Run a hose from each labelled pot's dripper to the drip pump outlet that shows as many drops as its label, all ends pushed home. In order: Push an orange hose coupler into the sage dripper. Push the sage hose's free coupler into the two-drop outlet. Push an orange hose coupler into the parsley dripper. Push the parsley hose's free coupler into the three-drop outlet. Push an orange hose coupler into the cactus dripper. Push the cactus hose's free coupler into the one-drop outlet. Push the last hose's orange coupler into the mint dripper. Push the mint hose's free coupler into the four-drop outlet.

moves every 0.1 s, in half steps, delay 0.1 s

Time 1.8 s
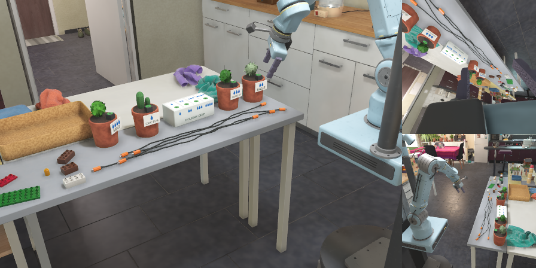C528 R548604572467590528500530405072e629521593

hold
B500500503
B500501510
B500501520
B500502530
B500503539
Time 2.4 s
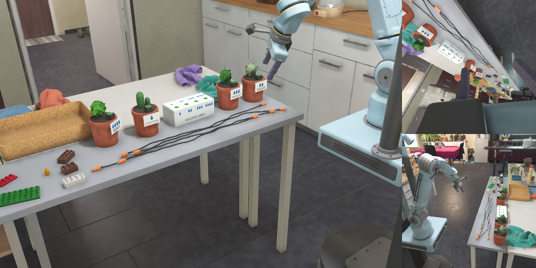C528 R547604567466590527505530405072e628521592

B500504549
B501504556
B501504562
B500504569
B501505574
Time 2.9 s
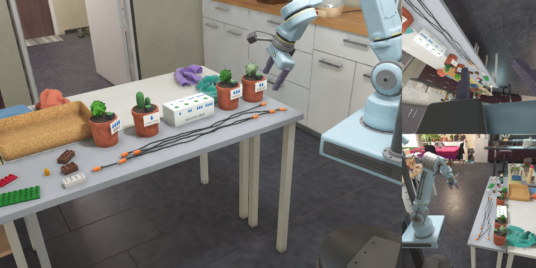C528 R545604542461590519524530408072e619521583

B502506577
B502506578
B502505580
B502505578
B503505576
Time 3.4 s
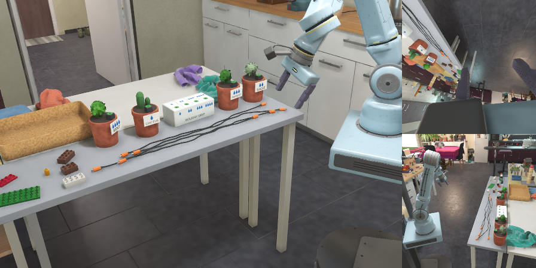C528 R550604506457590507550530419072e609521567

B503504574
B503504568
B503503563
B503503557
B502503549
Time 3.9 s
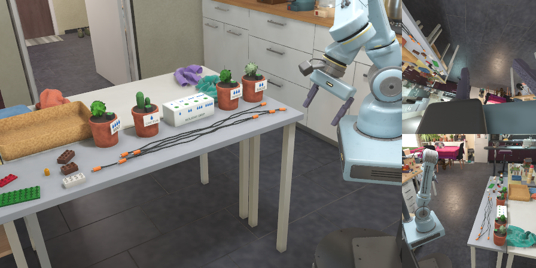C528 R563604478457590495570530435072e603521552

B501501540
B500500531
B500500521
B500500511
hold
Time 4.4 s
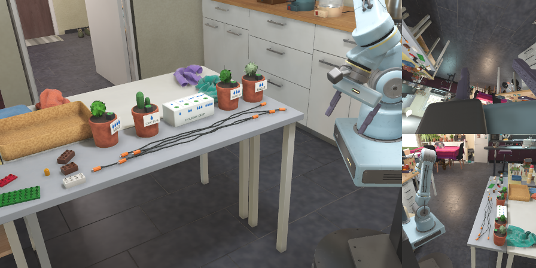C528 R572604466458590490577530444072e603521544

hold
hold
hold
hold
E492497
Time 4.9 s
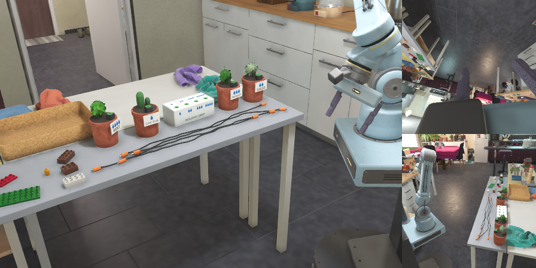C528 R572604466458590490577530444072e603521543

E469490
E436479
E404469
E380461
E373459
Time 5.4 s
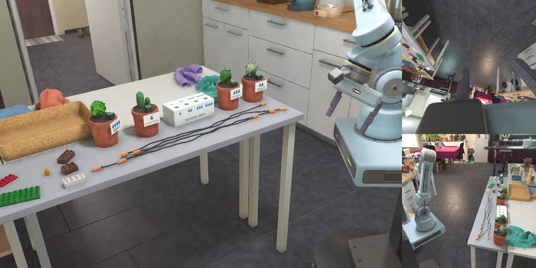C528 R572604466458590490577530444072e603521543

E381462
E405469
E440481
hold
hold
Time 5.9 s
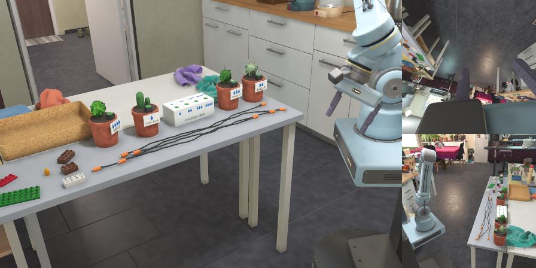C528 R572604466458590490577530444072e603521543

hold
hold
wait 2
R486500515500500500460
R468502531500502500460
R452502550500508500460
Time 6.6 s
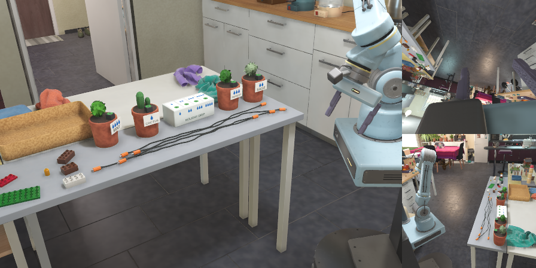C528 R571604467458590490577530444072e603520544

R442502561499516498460
R436504570497522499471
R434506577497528499500
R437506582497532499500
R441506581497532499500e500502529
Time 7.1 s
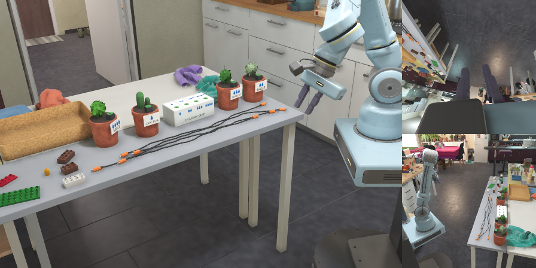C528 R555605484457590495567529432022e604520553

R447508582498534501500e499502527
R452508579498536501500
R460508576497536499500
R464510575497536499500
R467510573497536502500
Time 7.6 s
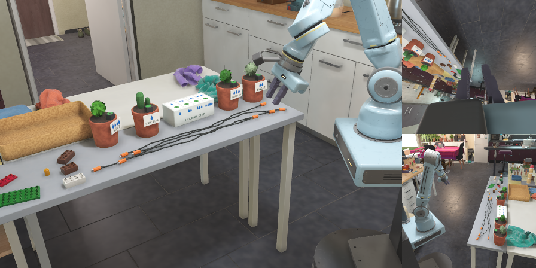C528 R541607506458590507541526413022e604521560

R472510570497538502500
R478510568497538499500
R480510567497536499500
R483510564497536502500
R488510564498538504500e496504515
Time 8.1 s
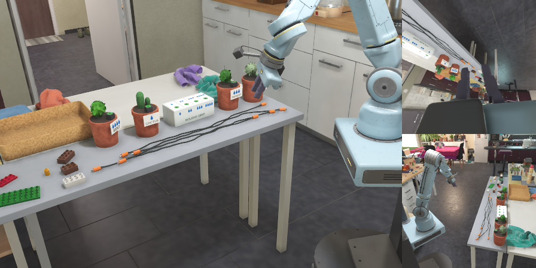C528 R533610526462591519508523403022e604521563

R489510563498538501500
R492512559498536501500
R494512559498538504500
R499512559498538504500
R500512558498536501500
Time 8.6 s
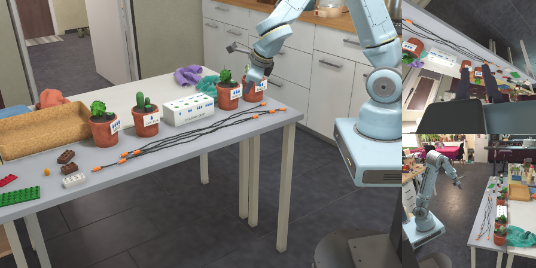C528 R530613543469590529472521406022e603522567

R502512557498536501500
R504512555498538504500
R505510554498538504500
R508512555499538503500
R508512555499538503500
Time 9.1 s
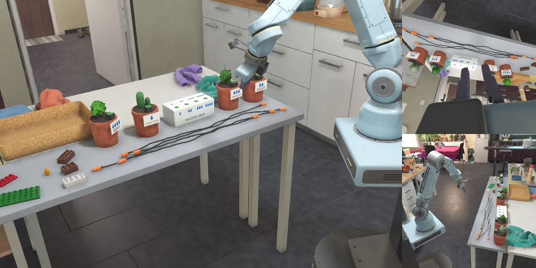C528 R531616558479591536440517422022e602523569

R510512554499538503500
R513512551499536503500e496508519
R515514550501536504500
R516512552501536504500
R518512551499538503500
